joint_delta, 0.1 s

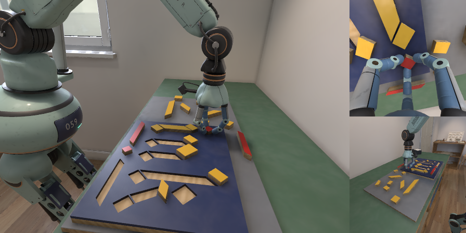R joints 6 43 83 6 46 -55, 560 -45 45, 0 7 -100, 71 70 5, 23, tips 0 -18 146, 18 10 147, -18 9 146. Torso joints 277. Base. Camera 514 -565 324, -10 90 -43, 99 12 2

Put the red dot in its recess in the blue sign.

R500501499500501500485t500501500i496499498m504500498
